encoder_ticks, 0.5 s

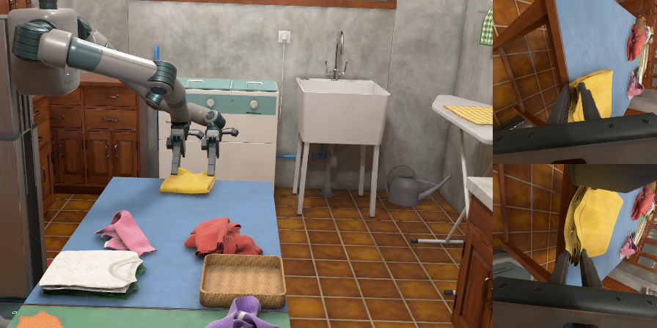R joints 77 -11 -128 72 -94 103 -91, 514 -66 797, -1 -77 -64, 0 -64 77, 22. L joints 47 18 -62 69 -89 55 27, 651 -66 797, 0 -77 -64, 0 -64 77, 22. Torso joints 771. Base. Camera 768 -2096 1476, 1 95 -30, 100 0 3
2922,1925,590,2867,979,3216,1009,22,2586,2248,1339,2837,1037,2673,2360,22,771,0,0,2048

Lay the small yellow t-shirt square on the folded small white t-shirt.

2918,1921,589,2862,973,3210,1005,12,2583,2249,1341,2830,1042,2674,2349,12,771,0,0,2048
